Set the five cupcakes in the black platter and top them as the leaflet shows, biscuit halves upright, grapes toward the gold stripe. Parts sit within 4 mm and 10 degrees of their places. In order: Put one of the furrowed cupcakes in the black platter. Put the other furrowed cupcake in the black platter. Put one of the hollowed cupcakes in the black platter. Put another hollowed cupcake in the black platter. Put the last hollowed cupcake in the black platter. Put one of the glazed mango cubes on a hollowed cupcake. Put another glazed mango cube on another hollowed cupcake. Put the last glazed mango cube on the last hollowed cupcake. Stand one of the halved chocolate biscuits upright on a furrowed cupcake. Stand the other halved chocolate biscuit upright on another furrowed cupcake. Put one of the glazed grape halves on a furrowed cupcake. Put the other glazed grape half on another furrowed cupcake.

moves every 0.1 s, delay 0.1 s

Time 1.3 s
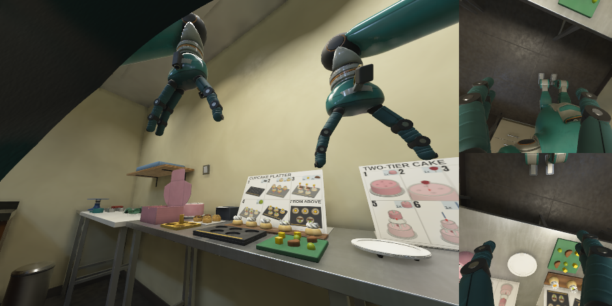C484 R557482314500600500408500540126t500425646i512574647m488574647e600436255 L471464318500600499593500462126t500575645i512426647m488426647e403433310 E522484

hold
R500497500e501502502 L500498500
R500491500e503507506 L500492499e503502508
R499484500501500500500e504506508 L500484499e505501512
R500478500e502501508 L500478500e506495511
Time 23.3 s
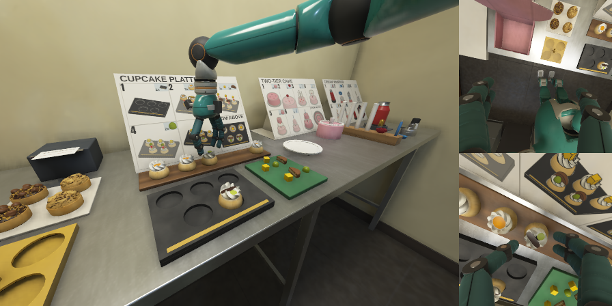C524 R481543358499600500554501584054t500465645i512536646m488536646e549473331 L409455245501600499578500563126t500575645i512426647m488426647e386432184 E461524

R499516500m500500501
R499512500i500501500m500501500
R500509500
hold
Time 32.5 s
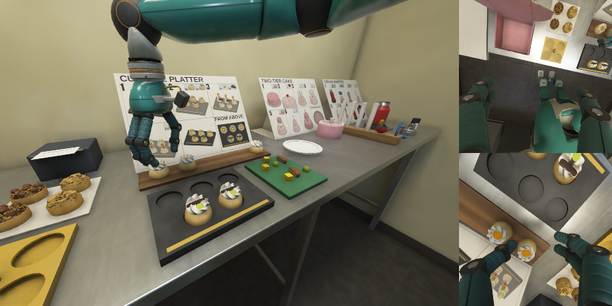C524 R454536334501600499460499408059t500461645i512537646m488538646e528470328 L409455245501600499578500563126t500575645i512426647m488426647e386432184 E461524

R478510523501509501500
R488507513
R496502504501502500500
R500500500
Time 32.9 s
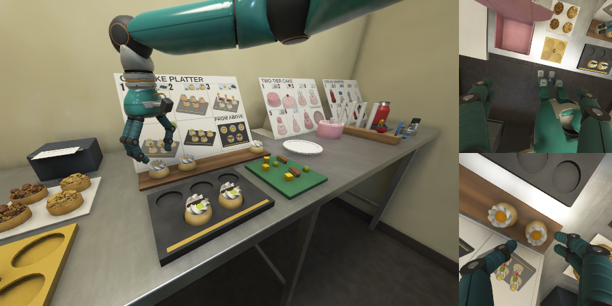C524 R449538341500600499452500412059t500461645i512537646m488538646e521472325 L409455245501600499578500563126t500575645i512426647m488426647e386432184 E461524

hold
hold
hold
R500506500
R500511500t500504500i500497500m500497500
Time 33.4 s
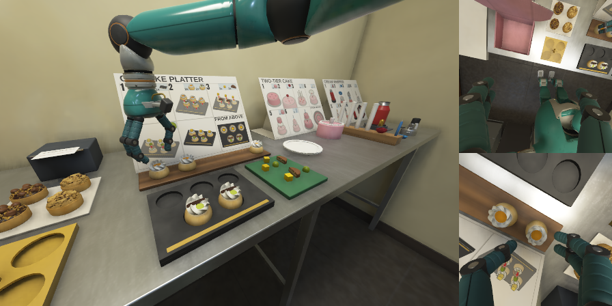C524 R449539341500600500452500412059t500461645i512537646m488538646e521473325 L409455245501600499578500563126t500575645i512426647m488426647e386432184 E461524

R501516499t500502500i500498500m500498500e500505500
R501518499t500503500i500498500m500497500
R501518500t500500501m500499500
R500516500
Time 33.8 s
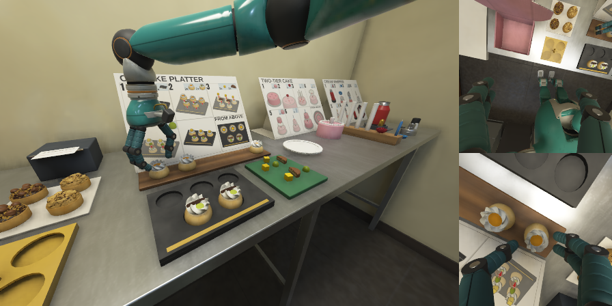C524 R449545340500600500452500412055t500464645i512536646m488535646e521476325 L409455245501600499578500563126t500575645i512426647m488426647e386431184 E461524

R500512500t500499500
R500508500
R500504500
hold
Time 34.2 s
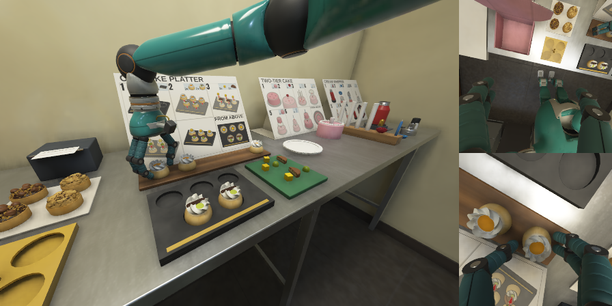C524 R449550340500600500452500412055t500463645i512535646m488535646e520478325 L409455245501600499578500563126t500575645i512426647m488426647e386431184 E461524

hold
Rt500504500i500496500m500496500
Rt500512500i500489500m500488500
Rt500512500i500489500m500488500
Rt500501500i500499500m500499500
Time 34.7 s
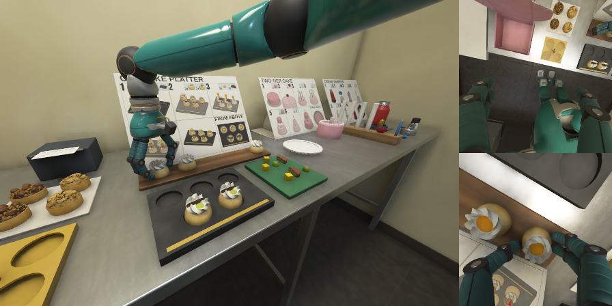C524 R449550340500600500452500412043t500470646i512529646m488529647e520478325 L409455245501600499578500563126t500575645i512426647m488426647e386431184 E461524

Rt500503499i500499500m500498499
Rt500505498i500498499m500497498
Rm500496499
Rt500506499i500495499m500495499
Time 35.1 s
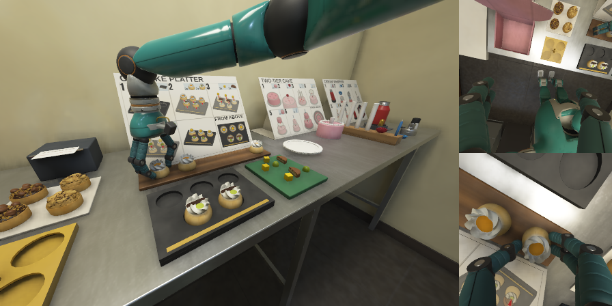C524 R449550340500600500452500412041t500471645i512529646m488529646e520478325 L409455245501600499578500563126t500575645i512426647m488426647e386431184 E461524

hold
hold
hold
R500489500
